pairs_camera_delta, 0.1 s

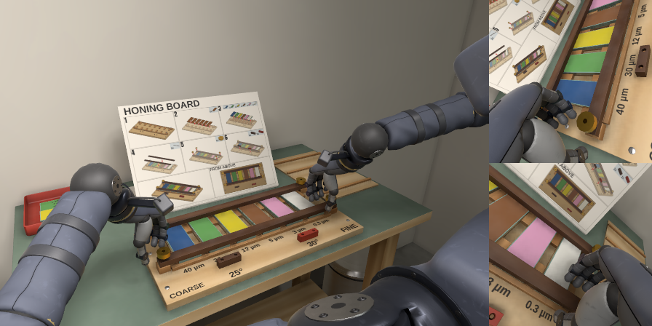R 192 96 880, -1 91 41, -50 -36 79, 40, tips 15 19 124, 21 74 125, 4 74 125, -12 75 122, -27 76 110. L -185 174 701, -1 91 41, -26 39 -88, 40, tips 15 -19 124, 21 -74 125, 4 -74 125, -13 -75 122, -28 -77 109. Base. Camera 496, 1 -91 -41

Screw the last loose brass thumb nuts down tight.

R: position x=+30 y=+3 z=-5 rotation rx=+0.0 ry=+0.1 rz=+0.1 grip=+1 thumb thumb_x=+0 thumb_y=-1 thumb_z=+0 index index_x=+0 index_y=+1 index_z=+0 middle middle_x=+0 middle_y=+0 middle_z=+0 ring ring_x=+0 ring_y=+0 ring_z=+0 little little_x=+0 little_y=+0 little_z=+0 | L: position x=+17 y=+11 z=-24 rotation rx=+0.0 ry=-0.1 rz=+0.1 thumb thumb_x=+0 thumb_y=+0 thumb_z=+0 little little_x=+0 little_y=+1 little_z=+0 | base forward=+0 left=+0 turn_left=+0.0
